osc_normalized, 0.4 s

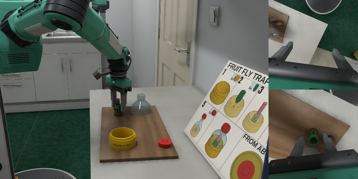R 411 -378 53, -1 0 -100, -35 94 1, 50. L 417 -82 349, 0 0 -100, 0 100 0, 110. Camera 108 -1362 461, 34 89 -31, 94 -35 0

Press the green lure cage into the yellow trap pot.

[0.002, 0.002, -0.004, 0.000, 0.000, 0.000, 0.74, 0.000, 0.000, 0.000, 0.000, 0.000, 0.000, -1.00]
